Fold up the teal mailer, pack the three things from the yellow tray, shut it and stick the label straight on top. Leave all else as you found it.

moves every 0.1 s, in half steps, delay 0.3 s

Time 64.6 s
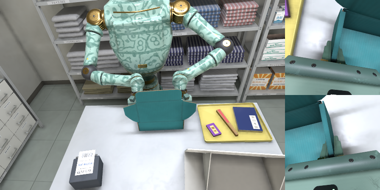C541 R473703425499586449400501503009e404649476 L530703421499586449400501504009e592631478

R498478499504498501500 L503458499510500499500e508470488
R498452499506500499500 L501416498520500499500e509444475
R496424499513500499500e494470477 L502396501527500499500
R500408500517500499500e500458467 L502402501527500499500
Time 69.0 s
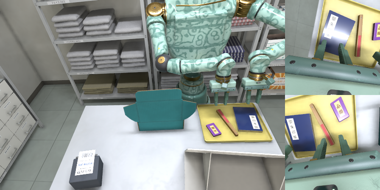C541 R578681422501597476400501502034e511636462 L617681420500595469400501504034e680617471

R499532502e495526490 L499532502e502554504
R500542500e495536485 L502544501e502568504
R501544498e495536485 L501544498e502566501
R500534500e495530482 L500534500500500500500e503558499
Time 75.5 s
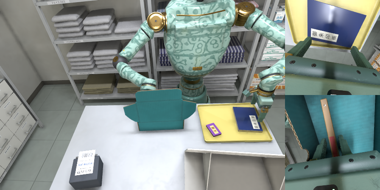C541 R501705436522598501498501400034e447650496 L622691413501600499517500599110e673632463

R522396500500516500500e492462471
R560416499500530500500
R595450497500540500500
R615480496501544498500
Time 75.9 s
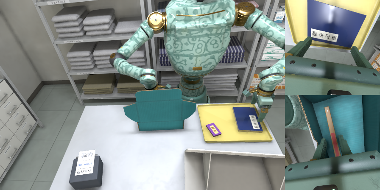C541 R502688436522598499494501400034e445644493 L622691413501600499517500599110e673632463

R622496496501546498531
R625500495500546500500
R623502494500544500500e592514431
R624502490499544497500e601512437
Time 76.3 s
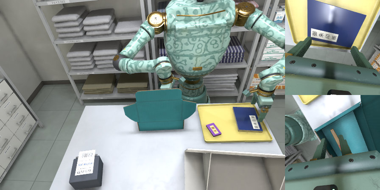C541 R523679436520598494465501406036e451641481 L622691413502600499517500599110e673632463

R616504473499546497500e604504443
R599506443498546499500e604498453
R579512415500546500500e601496463
R560518401501546498500e593496475
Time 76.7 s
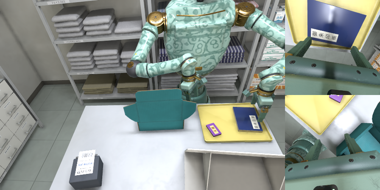C541 R550680434516598488436501423065e471643465 L622691413502600499517500599110e673632463

R540528397499544497500
R520538403498540499500
R505542422498534499500
R498538441498526499500
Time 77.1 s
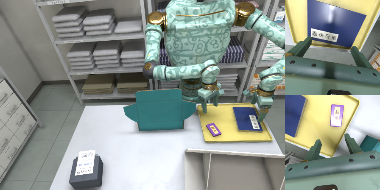C541 R566683415511598484414501450065e494642457 L622691413502600499517500599110e673632463

R495526461498516499500
R495512482
R495504497498502499500
R497500501
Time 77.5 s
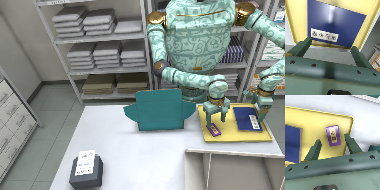C541 R568692400507598482405501470065e507641455 L622691413502600499517500599110e673632463

hold
R501510503
R502534511
R503554514
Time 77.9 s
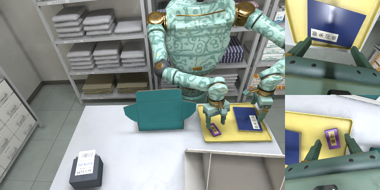C541 R568692398507598481404501472065e508641455 L622691413501600499517500599110e673632463

R503560509
R499548504500500500460
R497524501500500500460
R497504501498500499460
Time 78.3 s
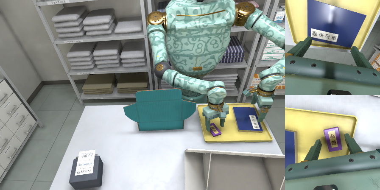C541 R568701400507598481404501472065e509645457 L622691413501600499517500599110e673632463

R499500502498500499490
R499488502500500500490
R499464502500500500490
R496432509
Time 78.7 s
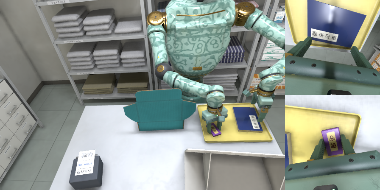C541 R568705400507598481404501472044e510647458 L622691413501600499517500599110e673632463

R488408530
R477406557502502501500 L496500502
R465426587502506501500 L491506503
R447452597502510501500e413484505 L483512504
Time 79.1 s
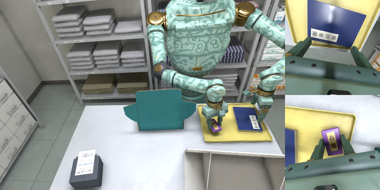C541 R567695402507598480404501472044e507645457 L622691413501600500517500599110e673632463

R424470587502514501500 L477518502
R403484561503518499500 L475524503
R385498526504518501500 L476530504
R375506502503518502500e406498546 L481530504
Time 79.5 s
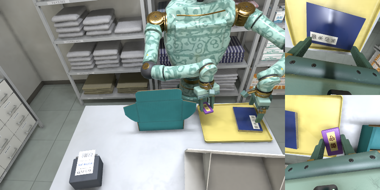C541 R558681420506598479403501477044e491642457 L619693414501600499517500599110e672633463

R374510492502520501500 L484528502
R378510490502520501500 L492526502500498500500
R387508491502516501500 L496520502
R406506491499512502500 L497512501
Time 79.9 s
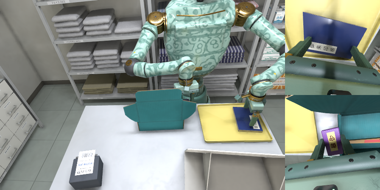C541 R533681424503598480400501491044e469640465 L614699414502600500517500599110e668637462

R431506493
R454504494
R478502497502502501500
hold
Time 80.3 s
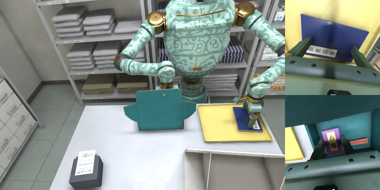C541 R510682422501598480400501502044e454638476 L614702414501600499516501599110e667639462

hold
hold
R501516498 L499510502
R501534498 L499508502500498500500
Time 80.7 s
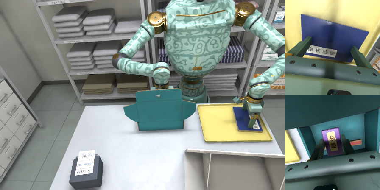C541 R506683421500598480400501503044e451637479 L614702414501600499516501599110e667639462

R501550498 L494508501500488500500
R500562500 L487508501500474500500
R502564501e510538518 L482508502500458500500
R502558501 L476508504500446500500
